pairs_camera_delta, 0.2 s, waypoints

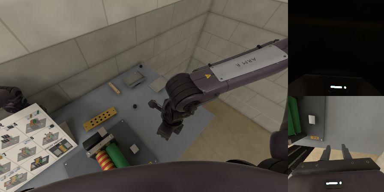R 97 158 516, 0 59 81, 58 -66 48, 36. L -601 160 719, 0 59 81, 76 -52 38, 39. Base. Camera 1512, 0 -59 -81

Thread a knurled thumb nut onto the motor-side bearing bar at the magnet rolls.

R: position x=+0 y=+0 z=+0 | L: position x=+0 y=+0 z=+0 grip=-3 | base forward=+0 left=+0 turn_left=+0.0
